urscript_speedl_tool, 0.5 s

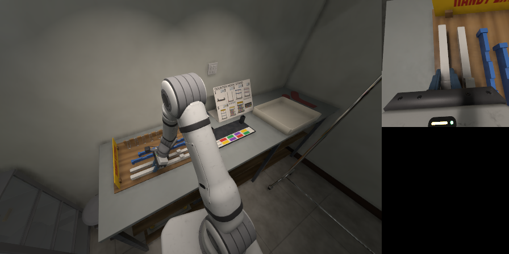R -214 675 401, -46 86 -22, -44 -1 90, 20. Base. Head -14 41. Camera 715, 0 66 75, 100 0 0

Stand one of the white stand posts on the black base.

speedl(in_tool([-0.012, 0.011, -0.182, -0.10, -0.28, -0.30]), a=5)
rq_move(254)
set_base([0.000, 0.000, 0.000])
set_head([0.00, 0.00])
